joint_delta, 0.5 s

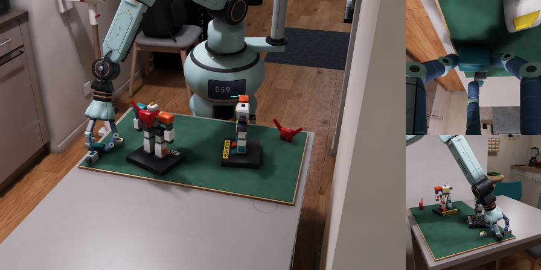R joints 48 51 92 -119 -17 40, 429 -451 791, 37 -17 -91, 76 62 20, 47, tips 0 -30 147, 28 17 147, -27 16 146. Torso joints 275. Base. Camera 1769 -138 1603, -86 2 -50, 3 100 0

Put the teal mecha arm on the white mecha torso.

R500500500500500500476t500510497i487491495m511494497 B500500500
